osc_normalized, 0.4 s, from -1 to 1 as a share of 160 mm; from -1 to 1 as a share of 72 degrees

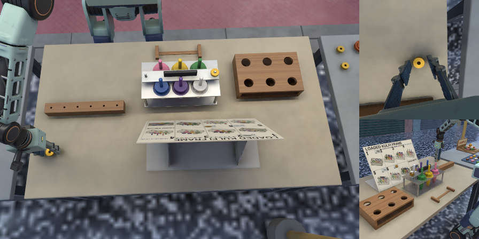R 632 -258 26, 0 0 -100, 10 -100 0, 47. Base. Camera 866 207 1022, -32 2 -95, 5 100 1

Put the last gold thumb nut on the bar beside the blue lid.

[0.000, 0.000, 0.000, 0.000, 0.000, -0.003, 0.73, 0.000, 0.000, 0.000]
